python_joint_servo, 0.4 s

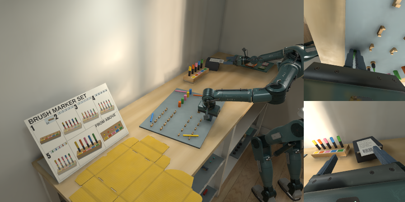R joints 78 -10 -112 43 -54 -14 -27, 661 209 109, 67 72 -18, 74 -68 0, 110. L joints 104 131 -110 75 105 -84 -106, 76 665 25, 24 -28 -93, 75 66 0, 9. Torso joints 355. Base. Camera -837 1265 795, 82 -23 -53, -27 -96 0
right.servo_j([1.359, -0.179, -1.962, 0.748, -0.946, -0.238, -0.476])
right.gripper.move(0.110)
left.servo_j([1.814, 2.288, -1.915, 1.310, 1.830, -1.474, -1.847])
left.gripper.move(0.009)
torso.move(0.355)
base.move(0.000, 0.000, 0.000)

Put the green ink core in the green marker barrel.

left.servo_j([1.763, 2.294, -1.825, 1.341, 1.845, -1.525, -1.818])
left.gripper.move(0.000)
